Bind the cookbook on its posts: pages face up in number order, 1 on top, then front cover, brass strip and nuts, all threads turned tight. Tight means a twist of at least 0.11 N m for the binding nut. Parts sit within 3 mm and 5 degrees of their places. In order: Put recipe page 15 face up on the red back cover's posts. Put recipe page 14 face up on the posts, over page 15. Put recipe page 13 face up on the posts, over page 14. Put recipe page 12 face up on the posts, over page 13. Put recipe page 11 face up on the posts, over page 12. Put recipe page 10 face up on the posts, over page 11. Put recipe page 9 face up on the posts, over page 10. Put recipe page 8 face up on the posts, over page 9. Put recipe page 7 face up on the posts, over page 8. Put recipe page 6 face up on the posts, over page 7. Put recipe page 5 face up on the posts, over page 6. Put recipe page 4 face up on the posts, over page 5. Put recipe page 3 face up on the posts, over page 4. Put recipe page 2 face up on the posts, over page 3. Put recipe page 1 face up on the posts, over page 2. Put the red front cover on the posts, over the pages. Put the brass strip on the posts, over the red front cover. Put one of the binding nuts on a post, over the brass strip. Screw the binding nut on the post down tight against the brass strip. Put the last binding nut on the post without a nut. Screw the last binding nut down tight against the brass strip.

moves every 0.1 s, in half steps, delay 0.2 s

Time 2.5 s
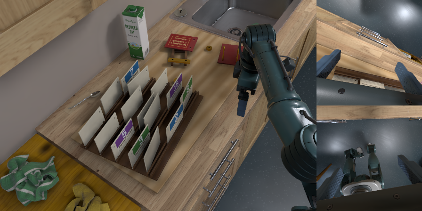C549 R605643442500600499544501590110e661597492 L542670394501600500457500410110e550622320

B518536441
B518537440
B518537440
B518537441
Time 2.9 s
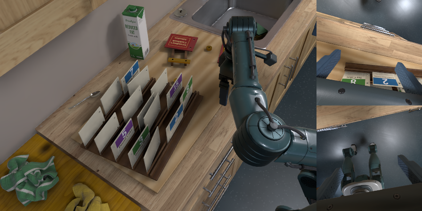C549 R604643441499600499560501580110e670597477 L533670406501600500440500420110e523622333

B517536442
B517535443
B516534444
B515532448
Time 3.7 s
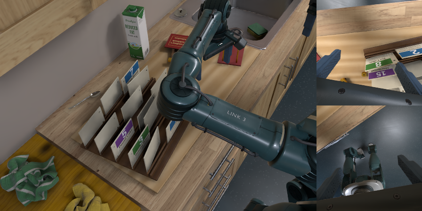C549 R601643438499600500584501555110e675597451 L522670430501600500417500445110e490622364

B508519470
B507516475
B505512481
B503508487
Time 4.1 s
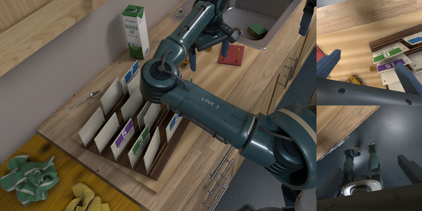C549 R600643438499600500589501546110e675597444 L521670437501600499411500454110e482622374

B502504493
hold
hold
hold
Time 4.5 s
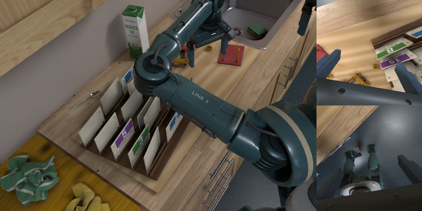C549 R600643438499600500590501543110e675597442 L521670440501600499410500457110e480622377

hold
R500500500500536500500 L500500500500536500500
R500500500500574500500e502482483 L500500500500574500500
R500500500500594500500 L500500500500594500500
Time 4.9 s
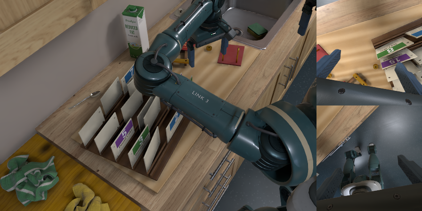C549 R600643438499600500592501539110e675597442 L521670440501600500408500460110e480622377

R499500499500602500500e502474474 L500500500500602500500
R500500500500606500500 L500500500500596500500
R500498500500608500500 L500500500500584500500e499502499
R500500500500608500500e500486486 L497500500500560500500
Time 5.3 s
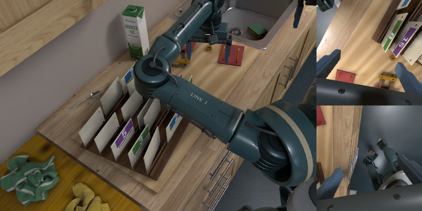C549 R600643438499600500591500459110e675591436 L521670440501600499407501538110e480625378

R500500500500606500500e501500501 L493498499500534500500
R500500500500608500500e501500501 L483498498500528500500
R500500500500608500500e500498497 L476500496500532500500
R501500499500608500500e501502501 L469498492500536500500
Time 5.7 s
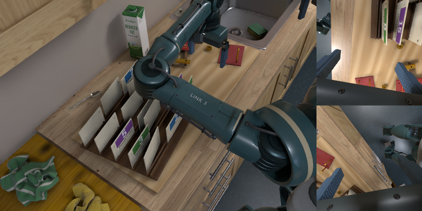C549 R600643438499600500532500405110e675589435 L519669440501600499426501567110e479625377

R500500500500608500500e500506506 L462496491500538500500
R500500500500606500500e499500499 L453496491500538500500
R500500500500608500500e499498499 L443498490500538500500
R500500500500608500500e500502503 L433496486501536501500
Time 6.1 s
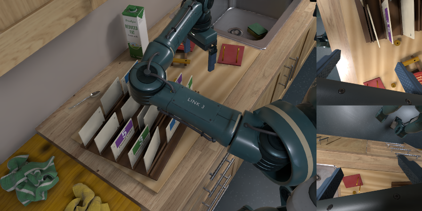C549 R600643438499600500453499412110e675589435 L510669438501600499448501586110e476627373

R500500500500606500500e499498499 L429496485501536501500
R500500500500600500500e499500499 L422494484500538500500
R499500499500584500500 L419494484500538500500
R489502498499552499500 L416494484500538500500
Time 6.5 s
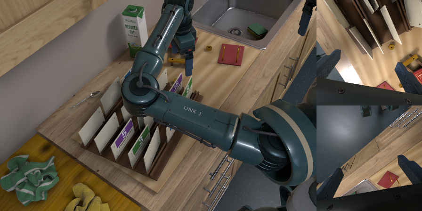C549 R600643438499600500407499464110e676589434 L497668435501600500471500596110e473628367

R476504494499522499500 L416494484500538500500
R453512486497514503500 L413496484500538503500
R433516481496516504500 L415496483500538503500
R416518476496522504500 L419494484500538500500
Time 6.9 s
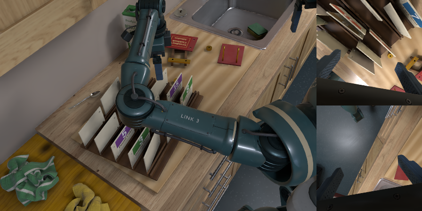C549 R594645436498600499400498500110e670586434 L476667431500600500503500600110e470630359

R404520473493528504500 L423496485500538500500e498492487
R400520472492532506500 L435496488501538501500e498492493
R402522473492534506500 L442494489501538501500
R403522472490534505500 L450498489499538501500
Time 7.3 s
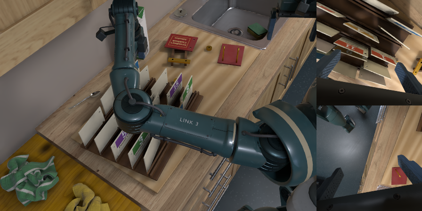C549 R577648432496600495402496517110e657583435 L460666428501600500528500596110e469630357

R400522472489536506500 L457498493499538501500
R400520472489536506500 L466498495501538501500
R402520473490534505500 L474498495501536501500
R403520472489532503500 L483498495500530500500
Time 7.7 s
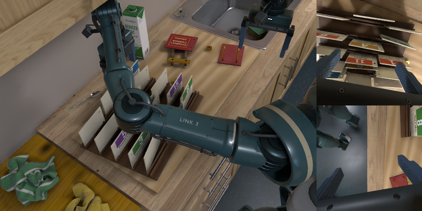C549 R552654425489599489411496546110e632583433 L449665426500600500557500582110e469630357

R403520472489530503500 L490498499500520500500
R410520476492526503500 L494500500500510500500
R426516480493520502500
R446510485496514502500
